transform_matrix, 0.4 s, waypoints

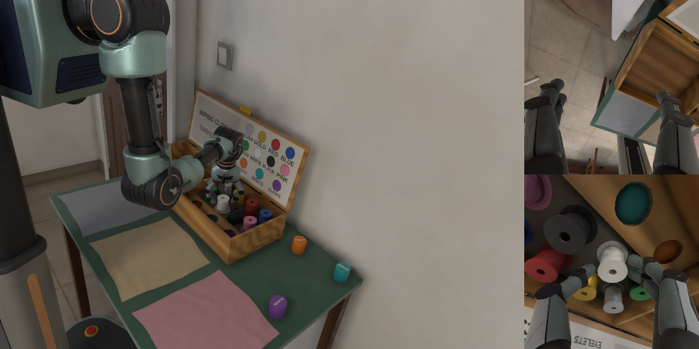R 427 -254 85, 16 7 -98, -42 91 0, 47, tips 0 -32 145, 12 31 147, -12 32 147. L 559 189 258, 0 0 -100, 0 -100 0, 126, tips 0 75 145, 12 -74 147, -12 -74 147. Base. Camera -405 -691 736, 81 31 -50, 42 -90 13
right matrix: -0.895 -0.417 0.161 0.427 -0.411 0.909 0.070 -0.254 -0.176 -0.003 -0.984 0.085; gripper: 0.047; thumb: 0.000 -0.032 0.145; index: 0.012 0.031 0.147; middle: -0.012 0.032 0.147
left matrix: 1.000 0.000 -0.002 0.559 0.000 -1.000 0.000 0.189 -0.002 0.000 -1.000 0.258; gripper: 0.126; thumb: 0.000 0.075 0.145; index: 0.012 -0.074 0.147; middle: -0.012 -0.074 0.147
base: 0.000 0.000 0.000

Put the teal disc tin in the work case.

right matrix: -0.895 -0.416 0.161 0.426 -0.410 0.909 0.070 -0.260 -0.176 -0.003 -0.984 0.116; gripper: 0.058; thumb: 0.000 -0.037 0.145; index: 0.012 0.036 0.147; middle: -0.012 0.037 0.147
left matrix: 1.000 0.000 -0.003 0.559 0.000 -1.000 0.000 0.188 -0.003 0.000 -1.000 0.258
